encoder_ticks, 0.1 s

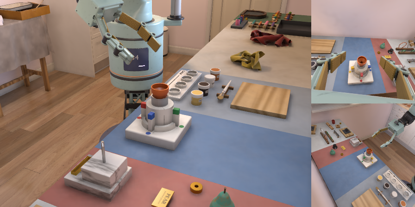R joints 22 33 137 99 53 12, 679 25 269, 50 65 -58, 79 -61 0, 131. Torso joints 153. Base. Camera 1586 12 558, -89 5 -46, 6 100 0
2298,2426,3606,3171,2648,2183,131,153,0,0,2048

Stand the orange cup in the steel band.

done
